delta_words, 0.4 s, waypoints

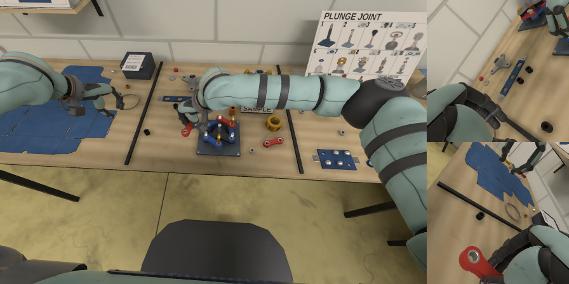R -77 434 328, 0 100 -1, -85 0 52, 11, tips 13 27 105, 18 50 106, 4 51 105. L -292 380 340, 0 100 -1, -40 -1 -92, 23, tips 13 -21 105, 18 -57 106, 4 -57 105. Base. Camera 542, -1 86 52, 100 1 0

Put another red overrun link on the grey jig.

R right 46 up 16 away 23 ccw 25 tipleft 1 close 11t501512496i499492497m500496498 L right 0 close 1t500500500i500500500m500500500 B500500500
